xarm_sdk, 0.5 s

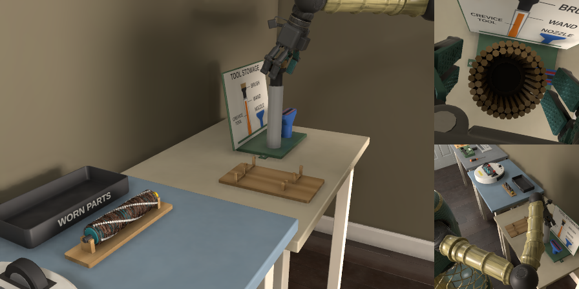R 713 -383 1014, 38 -9 -92, -24 -97 -1, 100. Camera 421 852 1230, 35 -87 -34, -93 -37 -1
arm.set_servo_cartesian([713.5, -382.9, 1014.1, -179.3, -23.1, -14.4])
arm.set_gripper_position(761)

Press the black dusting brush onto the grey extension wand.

arm.set_servo_cartesian([705.4, -380.8, 1029.6, -179.3, -23.1, -14.4])
